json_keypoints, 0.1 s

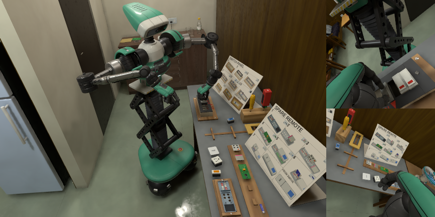R 410 -253 316, 1 0 -100, 91 41 1, 66, tips 16 6 125, 23 87 126, 6 87 126, -10 40 66, -21 39 60. L 310 194 79, 7 8 -99, 70 70 11, 6, tips 16 -31 124, 16 -60 124, 6 -43 75, -10 -40 66, -22 -39 60. Base. Camera 1169 -963 993, -62 55 -56, 71 70 -10
{"right": {"points": [409.4, -252.9, 436.3, 371.0, -270.6, 316.0, 449.5, -235.2, 316.6], "thumb": [15.7, 5.8, 124.6], "index": [23.4, 87.0, 125.7], "middle": [6.5, 86.8, 125.7], "ring": [-9.7, 40.4, 65.8], "little": [-21.2, 39.0, 59.5]}, "left": {"points": [301.6, 184.3, 198.3, 318.8, 203.3, 80.4, 300.7, 185.3, 77.6], "thumb": [15.8, -31.0, 123.6], "index": [15.8, -59.8, 123.9], "middle": [6.3, -43.3, 74.6], "ring": [-10.1, -40.5, 66.0], "little": [-21.6, -39.2, 59.8]}, "base": [0.0, 0.0, 0.000]}

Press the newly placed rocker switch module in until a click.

{"right": {"points": [411.2, -252.1, 436.4, 372.6, -270.0, 316.1, 451.3, -234.4, 316.6], "thumb": [16.2, 5.9, 124.6], "index": [23.3, 87.4, 125.7], "middle": [6.4, 87.0, 125.7], "ring": [-9.8, 40.3, 65.5], "little": [-21.0, 39.0, 59.6]}, "left": {"points": [302.9, 186.6, 202.7, 336.1, 221.6, 87.0, 285.2, 170.9, 79.7], "thumb": [13.4, -2.7, 123.6], "index": [13.3, -100.4, 122.5], "middle": [6.3, -43.2, 74.6], "ring": [-10.0, -40.5, 66.2], "little": [-21.4, -39.2, 60.0]}, "base": [0.0, 0.0, -0.001]}
